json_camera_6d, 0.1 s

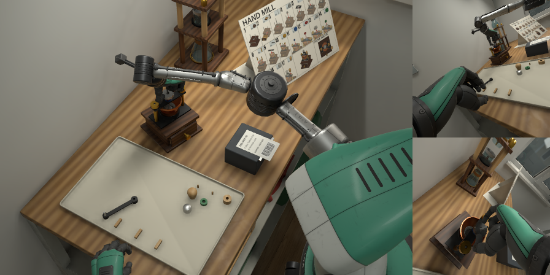R -118 -132 1372, 0 61 79, 55 -66 51, 18, tips 17 24 106, 18 69 108, 7 45 63, -10 43 56, -22 42 51. L -195 299 1092, 14 10 98, 21 97 -13, 16, tips 15 -32 124, 21 -62 125, 4 -62 125, -13 -63 122, -28 -65 109. Base. Camera 2004, -1 -63 -78
{"right": {"position": [-0.118, -0.132, 1.372], "rotation": [-0.832, -0.436, 0.343, 0.555, -0.658, 0.510], "gripper": 0.018, "thumb": [0.017, 0.024, 0.106], "index": [0.018, 0.069, 0.108], "middle": [0.007, 0.045, 0.063], "ring": [-0.010, 0.043, 0.056], "little": [-0.022, 0.042, 0.051]}, "left": {"position": [-0.195, 0.299, 1.092], "rotation": [0.968, -0.222, -0.112, 0.207, 0.969, -0.131], "gripper": 0.016, "thumb": [0.015, -0.032, 0.124], "index": [0.021, -0.062, 0.125], "middle": [0.004, -0.062, 0.125], "ring": [-0.013, -0.063, 0.122], "little": [-0.028, -0.065, 0.109]}, "base": [0.000, 0.000, 0.000]}

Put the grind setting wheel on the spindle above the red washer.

{"right": {"position": [-0.117, -0.131, 1.372], "rotation": [-0.831, -0.434, 0.349, 0.557, -0.655, 0.511], "gripper": 0.020, "thumb": [0.016, 0.022, 0.106], "index": [0.018, 0.071, 0.108], "middle": [0.007, 0.045, 0.063], "ring": [-0.011, 0.043, 0.056], "little": [-0.022, 0.042, 0.051]}, "left": {"position": [-0.194, 0.298, 1.092], "rotation": [0.969, -0.222, -0.112, 0.207, 0.969, -0.132], "gripper": 0.016, "thumb": [0.015, -0.031, 0.124], "index": [0.021, -0.062, 0.125], "middle": [0.004, -0.063, 0.125], "ring": [-0.013, -0.063, 0.122], "little": [-0.028, -0.064, 0.109]}, "base": [0.000, 0.000, 0.000]}
